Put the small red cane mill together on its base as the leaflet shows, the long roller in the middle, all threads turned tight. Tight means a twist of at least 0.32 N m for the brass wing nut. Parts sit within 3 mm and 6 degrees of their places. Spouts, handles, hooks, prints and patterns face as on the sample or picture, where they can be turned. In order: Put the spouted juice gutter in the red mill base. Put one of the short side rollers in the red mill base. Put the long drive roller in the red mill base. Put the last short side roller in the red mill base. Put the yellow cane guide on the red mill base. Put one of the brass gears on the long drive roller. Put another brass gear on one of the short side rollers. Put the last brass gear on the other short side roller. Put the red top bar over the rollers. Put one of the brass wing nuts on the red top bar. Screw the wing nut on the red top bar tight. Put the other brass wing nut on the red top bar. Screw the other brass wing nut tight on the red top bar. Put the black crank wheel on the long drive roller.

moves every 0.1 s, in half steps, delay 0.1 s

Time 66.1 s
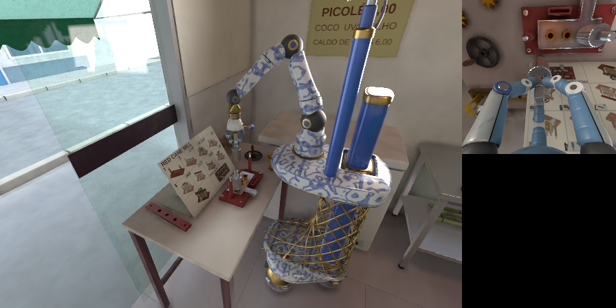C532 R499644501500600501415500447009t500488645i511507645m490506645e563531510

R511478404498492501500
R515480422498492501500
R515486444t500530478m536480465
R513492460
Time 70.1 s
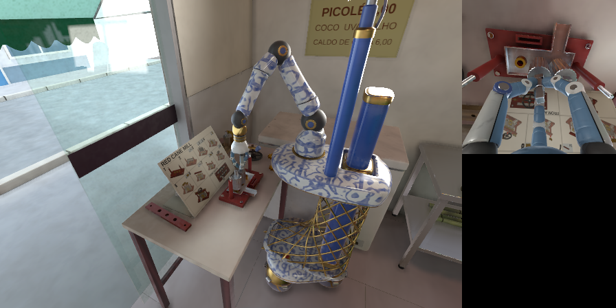C532 R505662476500600498422499438008t500489645i511507645m490507645e549536504

hold
hold
R500500500t500516491i478487485m521489486
Rt500499500i499500500m501500500
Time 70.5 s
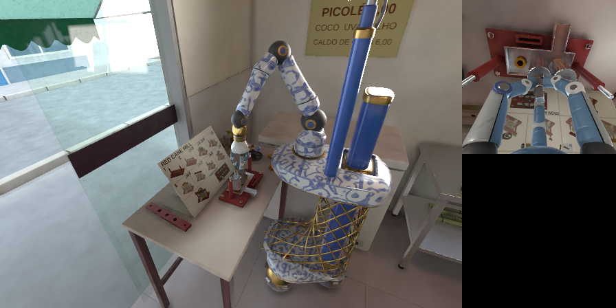C532 R505662476500600498422499438009t500488645i511508645m490507645e549536504

R500498500i501500500m499500500
R500496500t500499500i501501500m499501500
R500486500t500499499i501501499m499501499
R500472500t500498499i501501499m499501499
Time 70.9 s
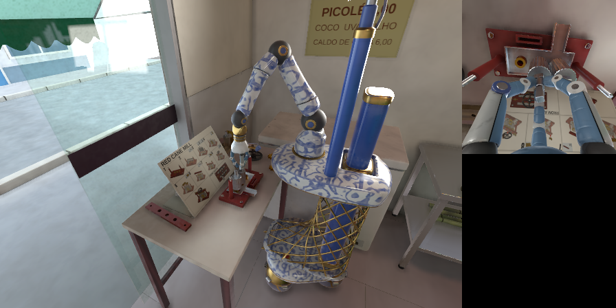C532 R505661476500600498422499438014t500486646i514509646m488508646e549536504

R501454502t500492500i507503500m493504500
R501442506t500491501m492504501
R501444523t500493501i505502501
R501452543e543484510
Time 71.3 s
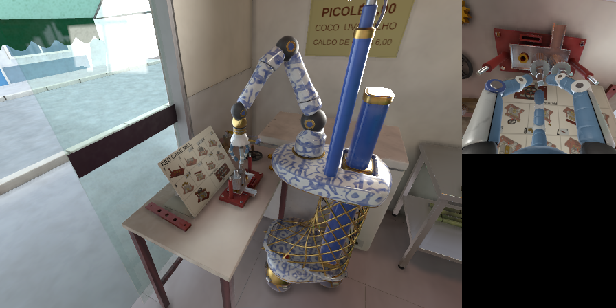C532 R504651477500600498422499438028t500478646i519511646m482511646e557532503

R496458571
R491464591m499500500
R484480600499502498500
R477496603
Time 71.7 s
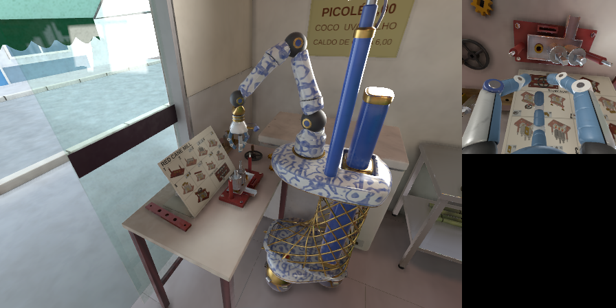C532 R503642493500600498421498438031t500476646i520512647m480512646e565529506

R472510608502502499500
R473518605503504501500
R472522603503504501500
R470524604503504501500
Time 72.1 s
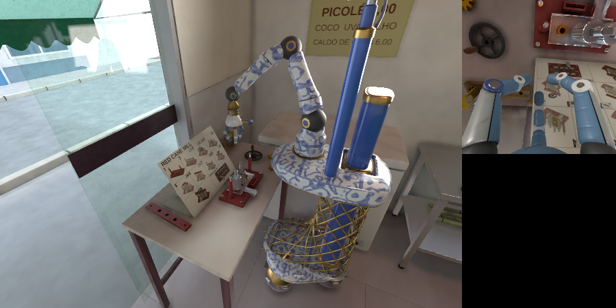C532 R497645516500600497420499440031t500476646i520512647m480512646e563533516

R471524601503504501500
R474524602503504501500
R475520604504504500500
R475518604504504500500e485546552
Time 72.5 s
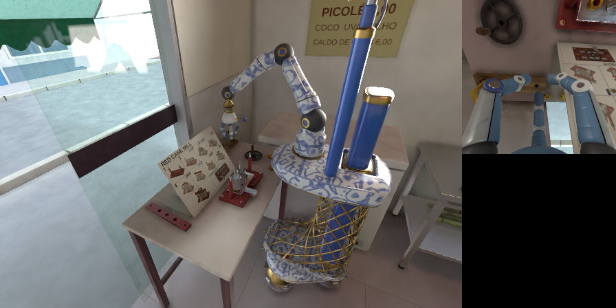C532 R491650538500600498419499442031t500476646i520512647m480512646e559541528

R477516605503504501500e487548551
R480514606503504501500e485548546
R482510606503504501500
R483508598503504501500
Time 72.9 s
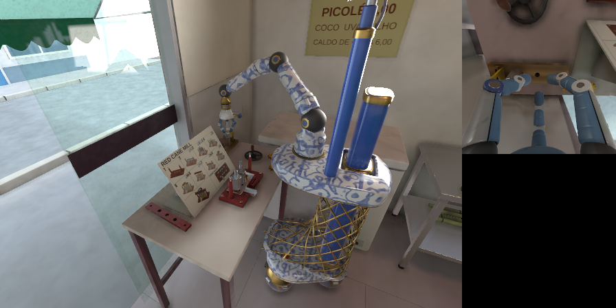C532 R486653561501600499417500444031t500476646i520512647m480512646e556551539

R487506582
R491504565
R494502546
R495502535
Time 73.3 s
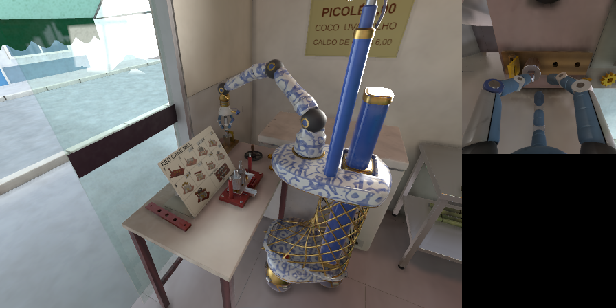C532 R484654578500600499416500445031t500476646i520512647m480512646e553560546

R497504523
R499506513
R501504506500502500500
hold
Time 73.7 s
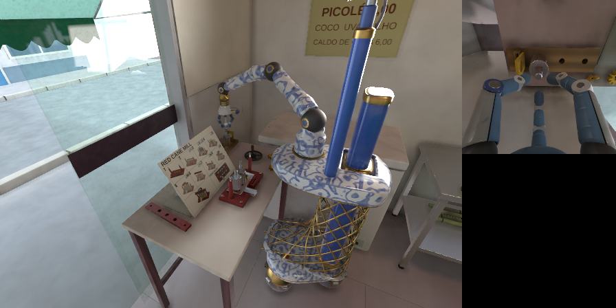C532 R484655582500600500416500445031t500476646i520512647m480512646e552564548

hold
hold
hold
R499508498
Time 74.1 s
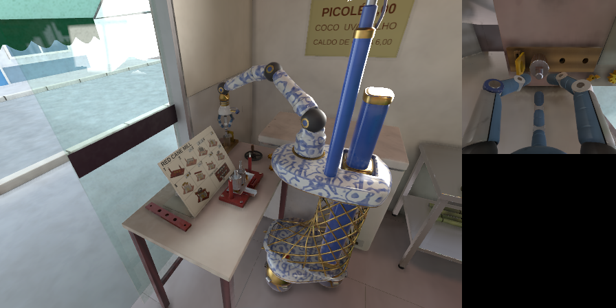C532 R483655582500600500416500446031t500476646i520512647m480512646e552564548

R497518499
R497528499
R500532500
R500530500
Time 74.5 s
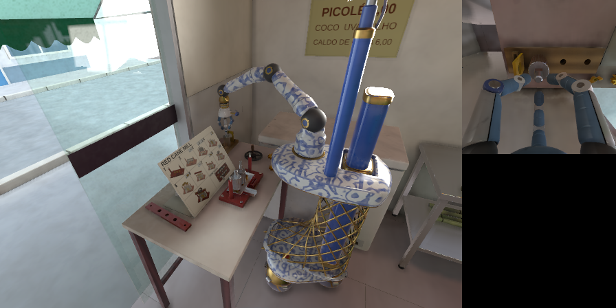C532 R483660582500600500416500446031t500476646i520512647m480512646e551565549

R500524500
R500518500
R500512500
hold
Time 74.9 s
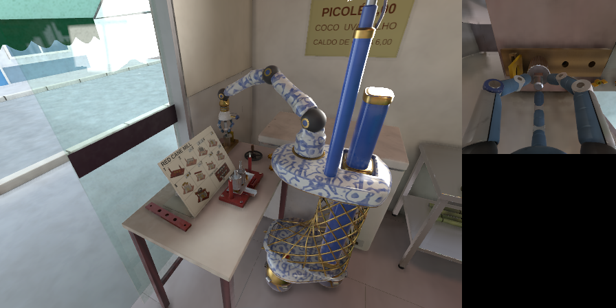C532 R483665582500600500416500446031t500476646i520512647m480512646e550568550

hold
R502500499
hold
hold
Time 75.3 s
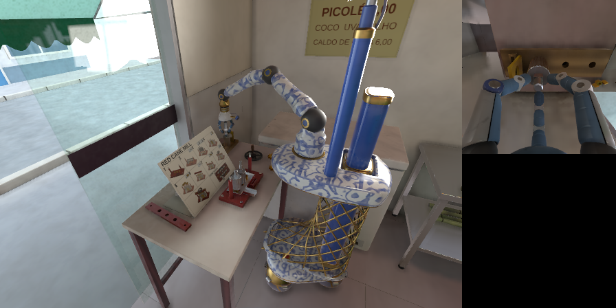C532 R483665582500600500416500446031t500476646i520512647m480512646e550568550

hold
Rt500504500i496497500m504498500
hold
Rt500504500i496497500m504498500
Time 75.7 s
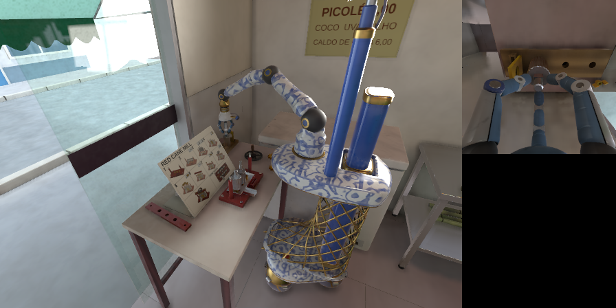C532 R483665582500600500416500446028t500478646i519511647m481511646e550568550

Rt500504500i495498500m504498500
Rt500504500i496498500m504498500
Rt500504500i495498500m504497500
Rt500504500i495497500m504497500
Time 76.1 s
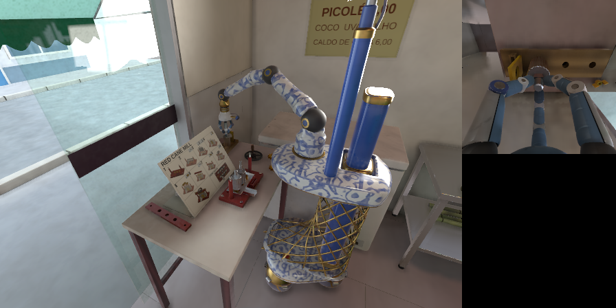C532 R483665582500600500416500446017t500483646i514508647m486509647e550568550

Rt500504500m504497500
Rt500499500i499499499m502499500
Rt500512494i483490489m516491490
Rt500524485i470483475m529483476
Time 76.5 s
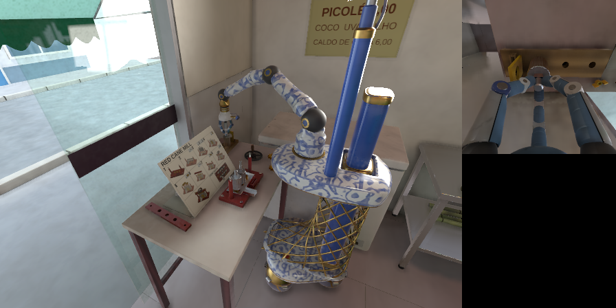C532 R483665582500600500416500446013t500484647i512507647m488507647e550568550

Rt500524485i470483476
R500496500i472483477
R500492500
R500484500
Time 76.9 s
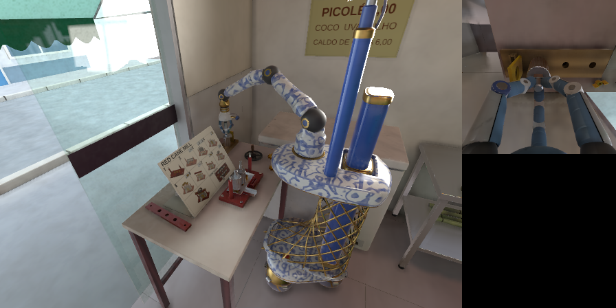C532 R483665582500600500416500446009t500486645i510506646m490506646e550568550

R500470500t500526484i469481473m530482474
R505464491t500528481i466480468m533480469
R513462479t500531478i463478463m536479464
R525466461
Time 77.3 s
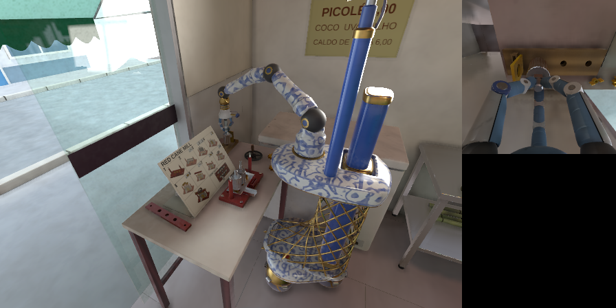C532 R484660581500600500416500446009t500486645i510506646m490506646e551566549

R534468442i464478464
R539470427
R539470414e537438465
R537470404e535442459
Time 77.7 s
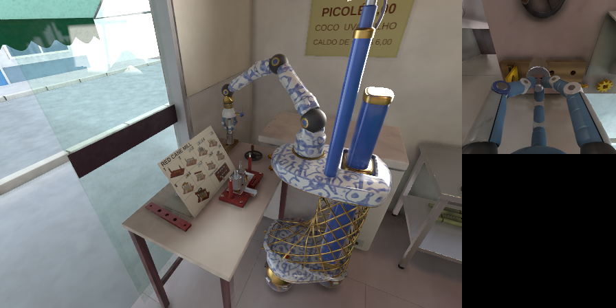C532 R491654568500600500416500446009t500486645i510506646m490506645e557554543

R532470402e527446452
R524470398e519452446
R515470398e514458446
R510472396e510464446
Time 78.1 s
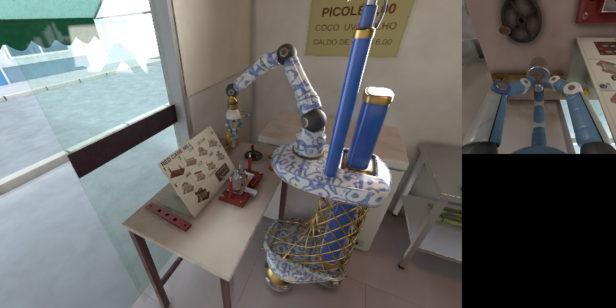C532 R497649547500600501416500446009t500486645i510506646m490506645e563542533

R504472396e506468448
R502472397
R501472395
R505476394
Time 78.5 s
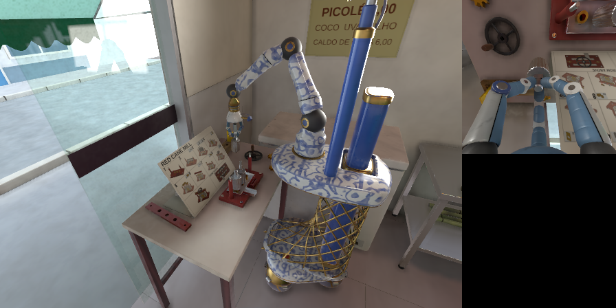C532 R499644525500600500416500446009t500486645i510506646m490506645e565534521

R510478396
R521480400
R529484405
R533490419497498499500
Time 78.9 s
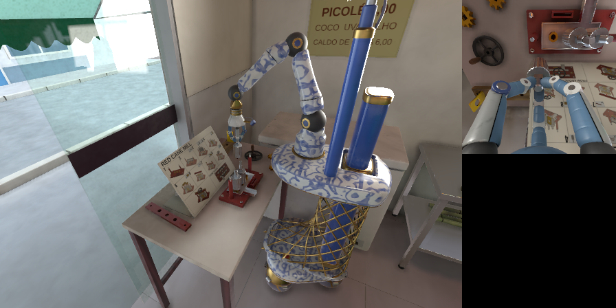C532 R502640503500600501416500446009t500486645i510506646m490506645e567529509

R530494437
R524498455
R519500468
R515504479
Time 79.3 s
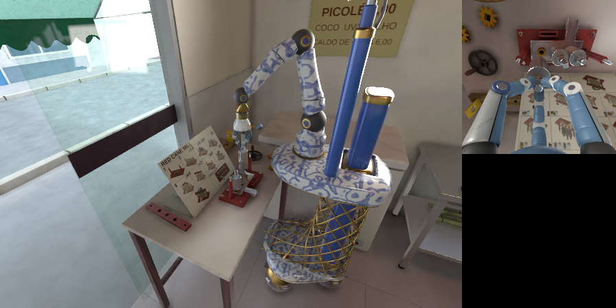C532 R509640490500600500416500446009t500486645i510506646m490506645e571526500

R510506487
R504504494
hold
R500496500
